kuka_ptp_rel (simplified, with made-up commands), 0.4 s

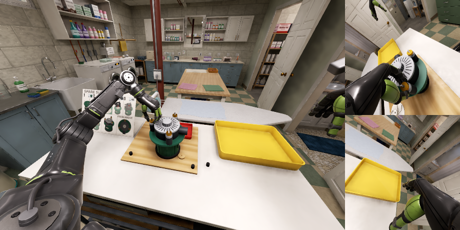R joints 119 44 -94 84 -96 81 -137, 577 -238 1209, -1 0 -100, 100 -4 -1, 96, tips 15 -12 123, 21 106 124, 4 106 125, -13 107 122, -28 104 102. L joints 67 60 -38 79 104 -99 -54, 480 361 1079, 0 1 -100, -27 96 1, 20, tips 14 -27 125, 24 -62 125, 6 -63 126, -10 -40 66, -21 -39 59. Torso joints 435. Base. Camera 102 43 1425, 74 39 -55, 47 -88 0

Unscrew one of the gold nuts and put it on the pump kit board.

L: PTP_REL {A1 -0.15, A2 0.27, A3 0.07, A4 0.32, A5 -0.18, A6 0.50, A7 0.87}
L: GRIP(2.7)
L: SET_thumb({thumb_x 2.7, thumb_y -29.1, thumb_z -8.9})
L: SET_index({index_x -1.4, index_y 8.4, index_z -3.0})
L: SET_middle({middle_x 0.2, middle_y 11.7, middle_z -5.0})
L: SET_ring({ring_x 0.1, ring_y -0.1, ring_z -2.5})
L: SET_little({little_x 0.9, little_y 0.5, little_z -2.7})
